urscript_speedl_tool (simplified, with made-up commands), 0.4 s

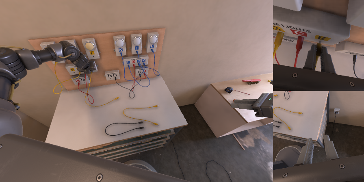R 473 413 267, -38 76 53, 81 -1 58, 25. L -353 511 631, -12 82 56, 98 0 21, 12. Base. Head 12 50. Camera 746, 0 77 64, 100 0 0

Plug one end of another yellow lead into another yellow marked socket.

right: speedl(in_tool([0.000, 0.000, 0.000, 0.00, 0.00, 0.00]), a=5)
right: rq_move(196)
left: speedl(in_tool([0.019, 0.002, 0.015, 0.00, 0.00, 0.00]), a=5)
left: rq_move(254)
set_base([-0.001, 0.000, 0.002])
set_head([0.00, 0.00])
